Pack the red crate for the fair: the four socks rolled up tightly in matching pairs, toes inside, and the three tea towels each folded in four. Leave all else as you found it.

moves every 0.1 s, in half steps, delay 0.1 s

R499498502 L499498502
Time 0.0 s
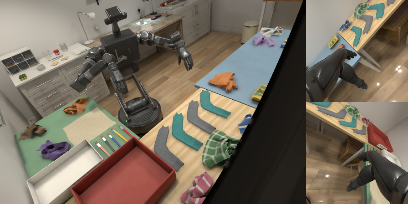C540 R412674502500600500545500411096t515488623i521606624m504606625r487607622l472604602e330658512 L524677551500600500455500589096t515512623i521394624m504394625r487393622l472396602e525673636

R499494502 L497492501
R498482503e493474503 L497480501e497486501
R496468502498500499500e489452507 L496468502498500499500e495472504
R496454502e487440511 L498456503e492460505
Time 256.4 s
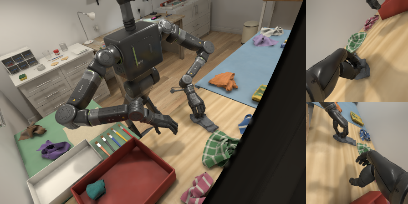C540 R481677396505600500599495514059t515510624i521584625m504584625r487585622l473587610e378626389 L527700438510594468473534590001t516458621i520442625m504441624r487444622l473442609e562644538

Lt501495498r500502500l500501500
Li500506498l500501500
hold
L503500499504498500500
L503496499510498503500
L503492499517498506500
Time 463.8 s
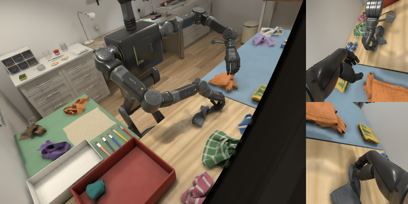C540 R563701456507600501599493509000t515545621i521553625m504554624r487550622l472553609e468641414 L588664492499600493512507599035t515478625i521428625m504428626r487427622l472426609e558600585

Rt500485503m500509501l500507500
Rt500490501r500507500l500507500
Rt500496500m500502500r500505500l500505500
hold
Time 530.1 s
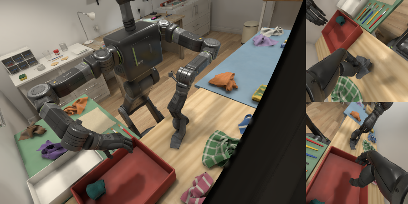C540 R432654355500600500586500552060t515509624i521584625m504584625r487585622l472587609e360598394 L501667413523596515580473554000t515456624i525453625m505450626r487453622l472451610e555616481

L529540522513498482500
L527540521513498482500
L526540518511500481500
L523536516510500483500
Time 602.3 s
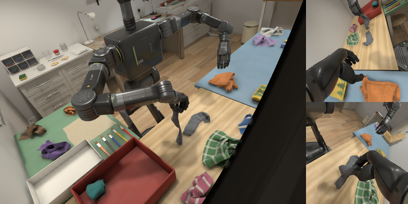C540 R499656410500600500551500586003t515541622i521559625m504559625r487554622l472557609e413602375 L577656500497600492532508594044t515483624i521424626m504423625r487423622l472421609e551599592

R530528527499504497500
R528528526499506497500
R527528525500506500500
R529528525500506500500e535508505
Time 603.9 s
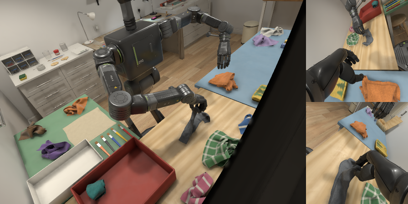C540 R526681431500600500572500569003t515541622i521559625m504559625r487554622l472557609e441613381 L577656500497600492532508594044t515483624i521424626m504423625r487423622l472421609e551599592

R513512510501508498500
R504506505
hold
hold
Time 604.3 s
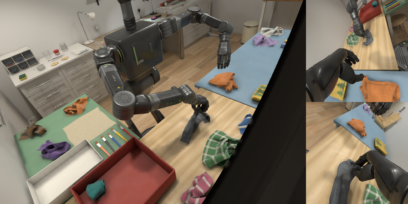C540 R528684433500600500575500566003t515541622i521559625m504559625r487554622l472557609e444615383 L577656500497600492532508594044t515483624i521424626m504423625r487423622l472421609e551599592

hold
hold
R500502500495502504500
R502506501492504509500
R504508500489506514500
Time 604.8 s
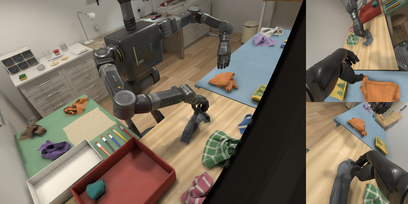C540 R529684433498600498576503565003t515541622i521559625m504559625r487554622l472557609e445615383 L577656500498600492532508594044t515483624i521424626m504423625r487423622l472421609e551599592

R504512500486508520500e544480517
R505514503482508522500e554476523
R507516504481508524500e555482529
R507516504481510524500e557486534
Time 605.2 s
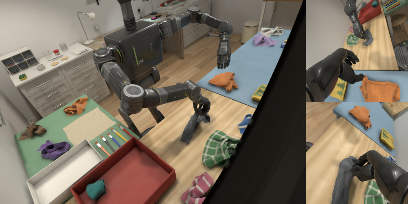C540 R529687433483598488578521560003t515541622i521559625m504559625r487554622l472557609e454611386 L577656500497600492532508594044t515483624i521424626m504423625r487423622l472421609e551599592

R507516504481510524500e556492538
R508518502482508522500e557494541
R508518502484508523500
R510520503483510525500
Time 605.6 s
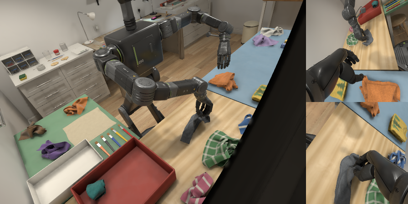C540 R531691434465591477576541550003t515541622i521558625m504559625r487554622l472557609e465609394 L577656500497600492532508594044t515483624i521424626m504423625r487423622l472421609e551599592

R510520506483510525500e550520556
R510520506485508526500e546534560
R511516504486508524500e542536562
R515510507488508521500i500492498e536536564
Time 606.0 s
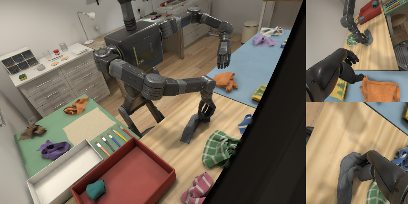C540 R533695434447579470569561539003t515541622i521558625m504559625r487554622l472557609e475613405 L577656500498600492532508594044t515483624i521424626m504423625r487423622l472421609e551600592

R518504509490508517500e534530565
R522500511492506514500e531528568
R525498513494506510500t502511496l501499500e530524570
R522498511495504509500r500499500e524516566
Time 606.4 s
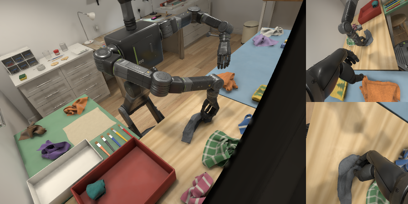C540 R537696436436570469563571531002t515541622i521557625m504559625r487554622l472557609e482620419 L577656500498600492532508594044t515483624i521424626m504423625r487423622l472421609e551599592

R515498507497502505500e520510552
R507498504t502512496m500496499
hold
R497498498498500499500i499492497
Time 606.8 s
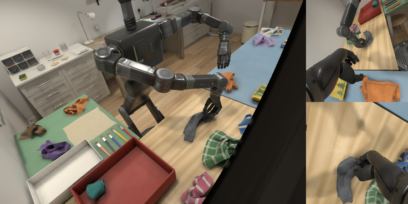C540 R540696438433567469561574529002t515541623i521557625m504559625r487554622l473556609e486622428 L577656500497600492532508594044t515483624i521424626m504423625r487423622l472421609e551599592

R497498498m500495498r500499500l500499500
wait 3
R497498501
R497496501
hold
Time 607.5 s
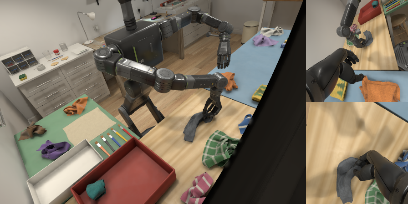C540 R540696438433567468561574528002t515541623i521557625m504558625r487553622l473555609e486622428 L577656500497600492532508594044t515483624i521424626m504423625r487423622l472421609e551599592

hold
hold
R497498501505500491500t502511496i500493497r500501500l500501500
R497496501510500480500t501503499i500497499m501499499r500504500l499504500e474514447
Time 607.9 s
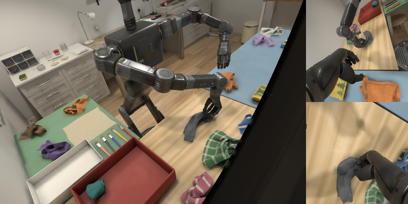C540 R540696438433568469561574529002t515541623i521557625m504558625r487553622l473555609e486622428 L577656500497600492532508594044t515483624i521424626m504423625r487423622l472421609e551599592

R497494498512500477500t501495501i500502500m501502500r500508500l500507500
R498494499513500475500t500492501i500504500m500503500r500508500l500507500
R500496500512500477500t500491501l500506500
R499496502512500477500t500493501l500503500
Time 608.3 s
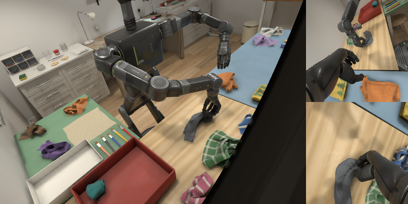C540 R540695438446580475573559534010t515535624i521560625m504561625r487561622l473562609e479624416 L577656500498600492532508594044t515483624i521424626m504423625r487423622l472421609e551599592

R497496501512500477500t500498500
R496494500512500477500t500501500
R496494500512500477500
R496496500513500475500i500501500r500498500l500499500
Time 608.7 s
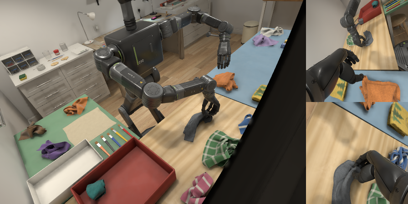C540 R541695439461590482582543538015t515532624i521562625m504561625r487562622l472564609e471626407 L577656500497600492532508594044t515483624i521424626m504423625r487423622l472421609e551599592

R498498499512500472500t500499500m500501500r500499500
R498496499511502474500t500498500i500502500m500503500r500502500l500502500
R500496500508500484500t500494500i500505500m500506500r500507500l500506500
R502498501504500493500t500497500i500503500m500503500r500505500l500505500
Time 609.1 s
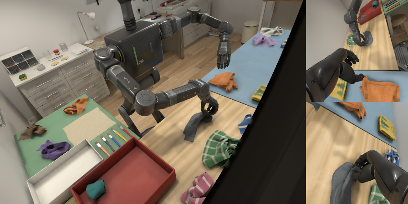C540 R541695439478597489588524541017t515531624i521563625m504563625r487562622l472564609e462630400 L577656500497600492532508594044t515483624i521424626m504423625r487423622l472421609e551599592

Rt500494500i500506500m500506500r500507500l500507500
R502498501t500497500i500503500m500502500r500503500l500503500
R502496501t500493500i500506500m500506500r500506500l500506500
R502496501t500497500i500502500m500502500r500502500l500502500
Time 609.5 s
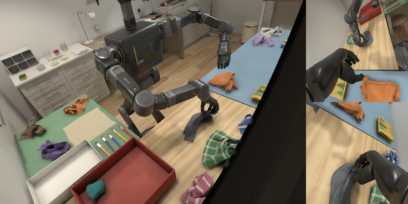C540 R542695439480597490588523541028t515525624i521569625m504569625r487569622l472571609e461631399 L577656500497600492532508594044t515483624i521424626m504423625r487423622l472421609e551599592

R502496501t500494500i500506500m500506500r500506500l500506500
Rt500497500i500502500m500503500r500503500l500503500
R500498500498500503500t500494500i500506500m500507500r500506500l500507500
R498498499497500505500t500498500i500502500m500502500r500502500l500502500
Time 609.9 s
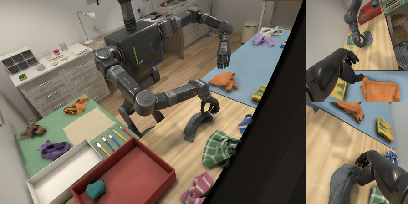C540 R543695440479597490588523541039t515520624i521574625m504574625r487575622l472576609e462631400 L577656500497600492532508594044t515483624i521424626m504423625r487423622l472421609e551599592

R496496500496500507500t500494500i500507500m500506500r500506500l500506500
R495498497498500508500t501498500i500502500m500502500r500502500l500502500
R497498498498500508500t501493500i500507500m500507500r500507500l500507500
R495498497496500507500t500498500i500501500m500502500r500502500l500502500
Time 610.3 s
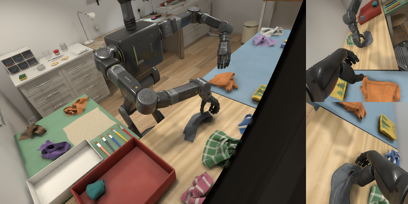C540 R542695439474596488587529540049t515515624i521579625m504579625r487579622l472582609e464629401 L577656500497600492532508594044t515483624i521424626m504423625r487423622l472421609e551599592

R496496500497500505500t500493500i500507500m500506500r500507500l500506500
R494498499497500505500t500498500i500501500m500501500r500501500l500501500
R494498499t500493500i500507500m500506500r500506500l501503500
R495498497499500502500t500498500i500501500m500501500r500501500
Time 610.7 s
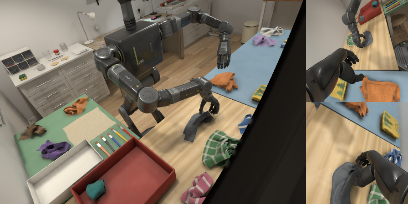C540 R542694439470594486585533540059t515510624i521584625m503584625r487585622l472587610e466629402 L577656500497600492532508594044t515483624i521424626m504423625r487423622l472421609e551599592

R493498496501500498500t500493500i500507500m501507500r500507500l501504499
R489500496502500497500t500498500i500501500m501502500r500502500l500502499
R489502496503500495500t500493500i500506500m500507500r500507499l499506498
R490502497504500493500t500498500i500501500m500501500r500501499l499503499
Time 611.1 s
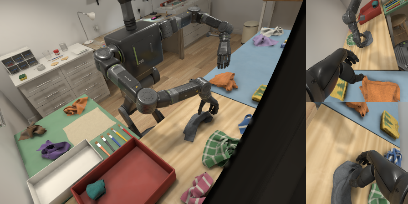C540 R540694438471595486586532540069t515505624i521589625m504589625r487590622l473590609e465629401 L577656500497600492532508594044t515483624i521424626m504423625r487423622l472421609e551599592

R490502497504500493500t500493500i500507500m500507500r500506500l500506498
R490500497504500493500t500498500i500502500m500502500r500502500l500501499
R490500497501500494500t500493500i500507500m500507500r500507500l500505498
R490500497501500494500t500498500i500502500m500502500r500502500l500502499
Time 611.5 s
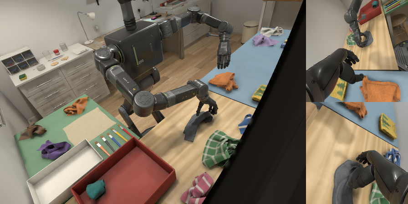C540 R539695438476596489587527541080t515499624i521594625m504594625r487594622l473594607e461630399 L577656500497600492532508594044t515483624i521424626m504423625r487423622l472421609e551599592

R490502497503500495500t500493500i500507500m500507500r500507500l500507497
R490502494502500497500t500498500i500502500m500502500r500502500l500503498
R489502496502500497500t500493499i499504500m500507500r501507500l500506497
R490500497502500497500i500505499m500506500r501506500
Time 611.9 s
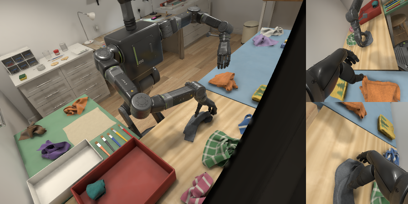C540 R537696437479597490588523541091t515493624i522600625m504600625r487600622l472599605e458631397 L577656500497600492532508594044t515483624i521424626m504423625r487423622l472421609e551599592

R495500497502500497500i500505499m500505500
Rr500502500
hold
hold
R498504499501488498500
